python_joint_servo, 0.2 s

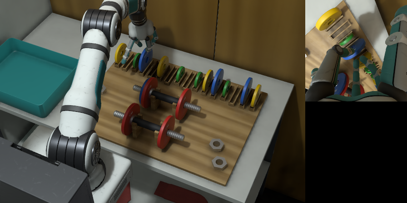R joints -15 58 61 -4 49 107, 783 179 146, 20 0 -98, 0 -100 0, 22, tips 0 -21 146, 112 -36 130, 10 15 146, -10 15 146, -113 -37 129. Torso joints 737. Base. Camera -482 -537 1354, 60 33 -73, 45 -89 -3
arm.servo_j([-0.258, 1.016, 1.064, -0.066, 0.862, 1.868])
arm.gripper.move(0.022)
arm.move_thumb(0.000, -0.021, 0.146)
arm.move_index(0.112, -0.036, 0.130)
arm.move_middle(0.010, 0.015, 0.146)
arm.move_ring(-0.010, 0.015, 0.146)
arm.move_little(-0.113, -0.037, 0.129)
torso.move(0.737)
base.move(0.000, 0.000, 0.000)

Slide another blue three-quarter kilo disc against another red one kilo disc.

arm.servo_j([-0.258, 1.023, 1.067, -0.065, 0.852, 1.868])
arm.move_thumb(0.000, -0.020, 0.146)
arm.move_index(0.113, -0.036, 0.129)
arm.move_middle(0.011, 0.016, 0.146)
arm.move_ring(-0.011, 0.016, 0.147)
arm.move_little(-0.113, -0.036, 0.130)
